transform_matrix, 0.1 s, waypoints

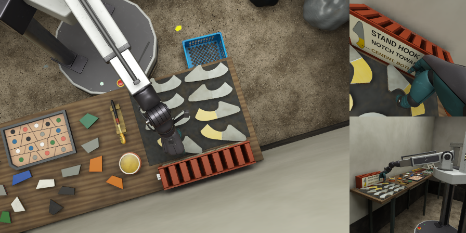R 658 -335 863, 16 15 -98, 63 -78 -2, 39, tips 15 8 122, 15 88 122, 6 36 87, -9 31 78, -18 32 70. Base. Camera 644 -355 2144, -4 8 -100, 90 44 0
matrix: 0.760 0.630 0.157 0.658 0.612 -0.776 0.152 -0.335 0.218 -0.020 -0.976 0.863; gripper: 0.039; thumb: 0.015 0.008 0.122; index: 0.015 0.088 0.122; middle: 0.006 0.036 0.087; ring: -0.009 0.031 0.078; little: -0.018 0.032 0.070
base: 0.000 0.000 0.000

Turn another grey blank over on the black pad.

matrix: 0.840 0.530 0.115 0.664 0.524 -0.848 0.080 -0.333 0.140 -0.007 -0.990 0.862; index: 0.015 0.088 0.123; little: -0.018 0.033 0.071
